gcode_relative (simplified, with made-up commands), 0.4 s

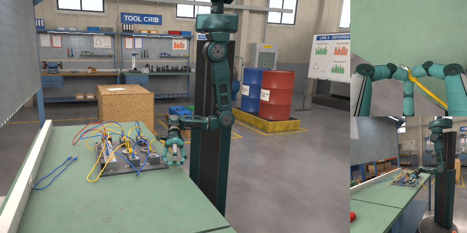R 314 -152 902, 53 10 -84, -82 -17 -54, 9, tips 0 -9 132, 12 7 136, -13 7 136. Base. Camera 1430 17 1414, -96 -15 -24, -16 99 2

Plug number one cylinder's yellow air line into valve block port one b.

G91 G1 X-12.1 Y-22.7 Z94.5 A-3.4 B0.2 C-3.1 S0.0
M100 (index) 0.0 1.0 -0.9
M100 (middle) 1.5 0.0 -1.5
